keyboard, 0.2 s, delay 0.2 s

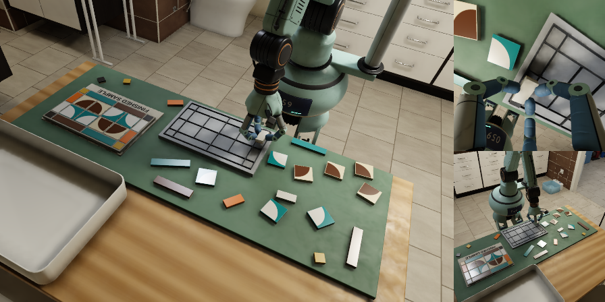R 146 620 653, 5 99 -10, -90 9 42, 23, tips 0 -24 132, 14 10 131, -14 9 131. Base. Camera 1516, 7 72 69, 100 -9 0

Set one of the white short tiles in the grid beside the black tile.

> a1 f5 s1 x15
